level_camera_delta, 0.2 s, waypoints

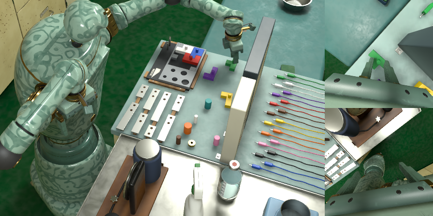R -233 1092 892, 0 100 0, -68 0 -74, 110. L 340 1312 1434, 17 98 3, 17 0 -98, 30. Base. Camera 1359, 2 75 66, 100 -2 0

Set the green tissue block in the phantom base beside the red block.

R500500500500500500500 L500511500500499500500 B500500500
